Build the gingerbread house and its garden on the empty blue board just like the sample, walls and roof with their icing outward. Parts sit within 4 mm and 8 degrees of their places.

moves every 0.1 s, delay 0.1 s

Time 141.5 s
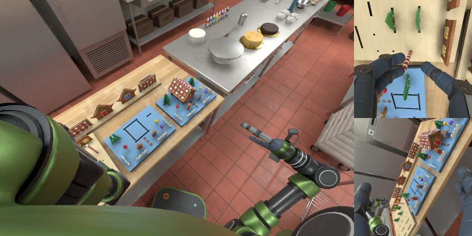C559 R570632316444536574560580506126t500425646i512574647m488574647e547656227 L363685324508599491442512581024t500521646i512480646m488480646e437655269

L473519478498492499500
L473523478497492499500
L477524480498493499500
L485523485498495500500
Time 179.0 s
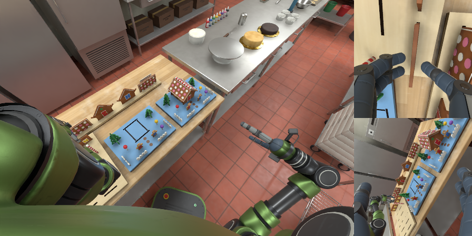C559 R570632316444536574560580506126t500425646i512574647m488574647e548656227 L349705339506600494433509573024t500521645i512480647m488480646e427652278

L501499498
hold
L501504499
L501513499
L501521499
L501524499
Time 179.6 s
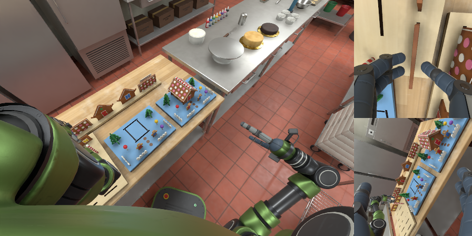C559 R570632316444536574560580506126t500425646i512574647m488574647e548656227 L349707339505600494433508573024t500521645i512480647m488480646e427653278

L500520499
hold
hold
hold
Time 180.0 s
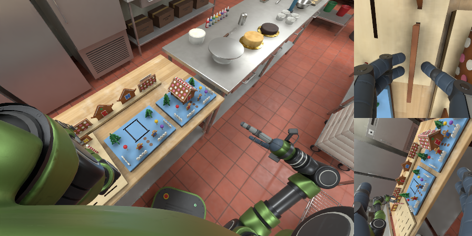C559 R570632316444536574560580506126t500425646i512574647m488574647e548656227 L349714339506600494433509574024t500521645i512480647m488480646e427653278

Lt500496500i500505500m500504500
hold
Lt500496500i500505500m500504500
Lt500496500i500505500m500504500
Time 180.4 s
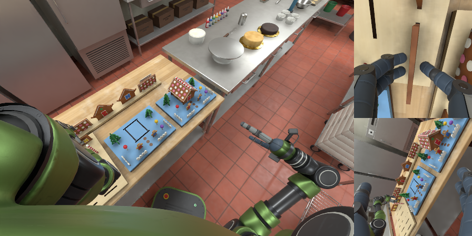C559 R570632316444536574560580506126t500425646i512574647m488574647e548656227 L349714339506600494433508574018t500518645i512483647m488483646e427653278

Lt500496500i500505500m500504500
Lt500496500i500505500m500504500
Lt500496500i500505500m500504500
Lt500496500i500506500m500504500
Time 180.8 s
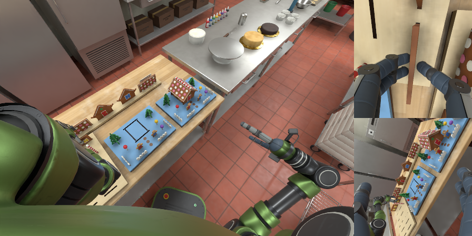C559 R570632316444536574560580506126t500425646i512574647m488574647e548656227 L349714339506600494433508574009t500514645i512489647m488487646e427653278

Lt500496500i500503499m500504500
Lt500501500i500500499m500504500
Lt500499500i500503499m500501500
Lt500493497i500508497m500504498
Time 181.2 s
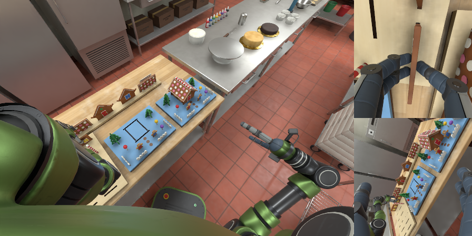C559 R570632316444536574560580506126t500425646i512574647m488574647e548656227 L349714339506600494433508574005t500513646i512490647m488491647e427653278

Lt500486494i500512496m500508496
Lt500483492i500514494m500511495
L501496499
L501491499
L500485499
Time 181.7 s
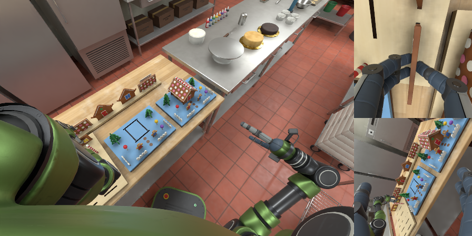C559 R570632316444536574560580506126t500425646i512574647m488574647e548656227 L349714339506600494433508573002t500510645i512492647m488492646e427653278

L500481499
L500482498
L500487498
hold
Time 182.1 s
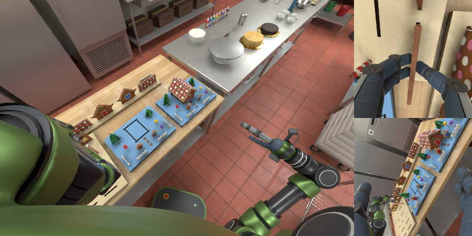C559 R570632316444536574560580506126t500425646i512574647m488574647e548656227 L349709339505600494433508574002t500510645i512492647m488492646e427653278

hold
hold
hold
L506490502500503500500
L514481505501507500500
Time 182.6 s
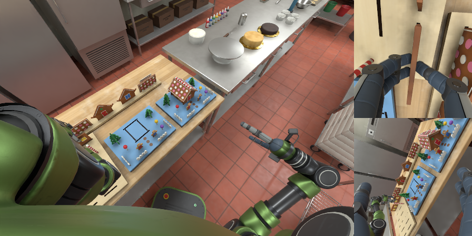C559 R570632316444536574560580506126t500425646i512574647m488574647e548656227 L349708339506600494433508574002t500510645i512492647m488492646e427653277

L528476511501514500500
L542476517501522500500
L556479523500530500500
L566483526501536500500
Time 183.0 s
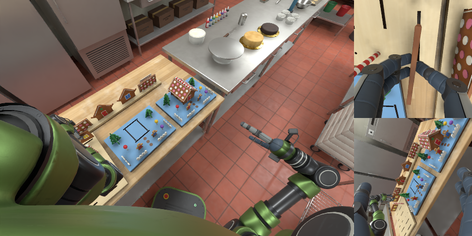C559 R570632316444536574560580506126t500425646i512574647m488574647e548656227 L356702342504600494443508582002t500510645i512492647m488492646e430653277

L570486527501538500500
L571490525501539500500
L570493522500539500500
L567496517500539500500
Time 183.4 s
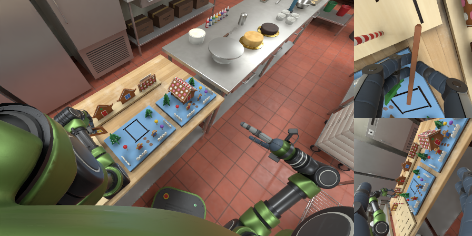C559 R570632316444536574560580506126t500425646i512574647m488574647e547656227 L378697351501600493481507598002t500510645i512492647m488492646e437655274

L565500512499539499500
L563503507499538499500
L561508502500538499500
L558513498500537500500
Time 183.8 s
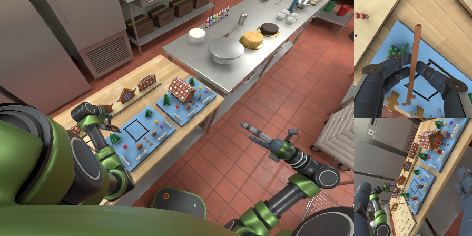C559 R570632316444536574560580506126t500425646i512574647m488574647e547656227 L399696356497600492525508597001t500510645i512492647m488492646e442656272

L551518496501534500500
L542522495501528500500
L529523495501520499500
L517522496500512499500
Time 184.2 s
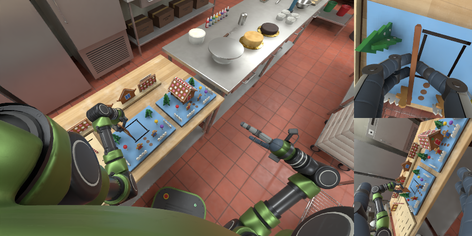C559 R570632316444536574560580506126t500425646i512574647m488574647e547656227 L417702356494600494560508580001t500510645i512492647m488492646e446656267

L508515498
hold
hold
L500500499
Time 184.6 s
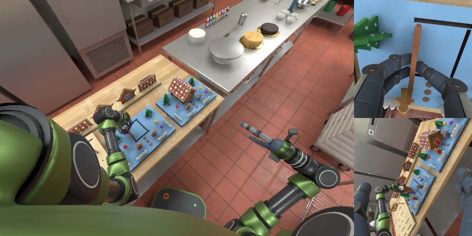C559 R570632316444536574560580506126t500425646i512574647m488574647e547656227 L421708355494600495568508573001t500510645i512492647m488492646e446656266

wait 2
L500500499
L500501499
L500503499
L500504499
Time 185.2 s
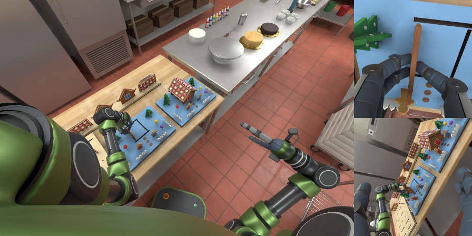C559 R570632316444536574560580506126t500425646i512574647m488574647e547656227 L421708355494600495568508573001t500510645i512492647m488492646e446656266

L500505499
L500504499
L500503499
hold
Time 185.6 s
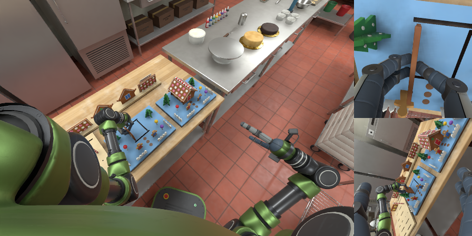C559 R570632316444536574560580506126t500425646i512574647m488574647e547656227 L421710355494600495568508573001t500510645i512492647m488492646e446656266

hold
hold
L500504499
L500508499
